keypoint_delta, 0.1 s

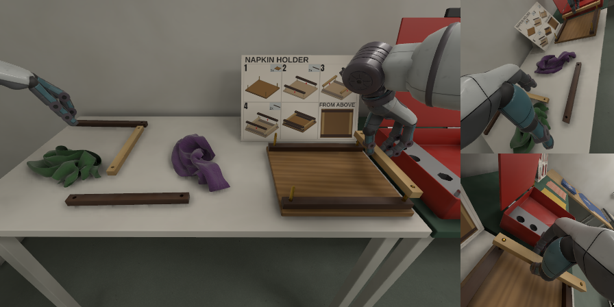R 414 349 510, 0 100 -2, 100 0 -1, 18, tips 21 39 153, 30 77 154, 6 78 154. L -418 227 409, 1 100 0, -71 0 -71, 119, tips 22 14 152, 30 -130 154, 6 -130 154. Base. Head 0 35. Camera 432, 0 58 81, 100 0 0

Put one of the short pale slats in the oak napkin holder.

R500501500515500500485500500t501508498i500495498m500497499 L500500501 B500500500 E500500
